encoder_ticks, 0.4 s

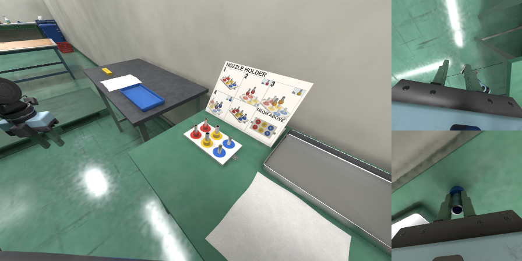R joints 90 80 -68 42 -90 86 -159, 361 -787 36, 0 1 -100, -86 -50 -1, 22. L joints 103 74 -71 85 86 -98 25, 479 543 115, -1 0 -100, 27 -96 0, 35. Torso joints 423. Base. Head 3 43. Camera 188 4 477, 73 4 -68, 5 -100 0
3073,2957,1275,2525,1019,3025,239,22,3225,2893,1244,3011,3032,929,2335,35,423,0,0,2048,2080,2536

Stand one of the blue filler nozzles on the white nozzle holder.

3167,2982,1316,2596,942,3139,286,0,3224,2893,1244,3010,3032,929,2334,35,423,0,0,2048,2080,2536
